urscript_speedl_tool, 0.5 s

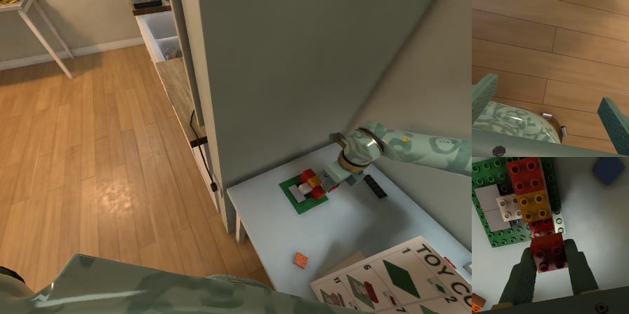R 302 522 272, 1 100 -1, 90 0 44, 31. L -331 850 -146, -33 93 -15, -40 0 92, 110. Base. Camera 1362, 0 81 59, 100 0 0

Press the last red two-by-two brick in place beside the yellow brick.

speedl(in_tool([0.017, -0.017, 0.013, 0.01, 0.01, 0.04]), a=5) # right
rq_move(202) # right
speedl(in_tool([0.000, 0.000, 0.000, 0.00, 0.00, 0.00]), a=5) # left
rq_move(0) # left
set_base([0.000, 0.000, 0.000])
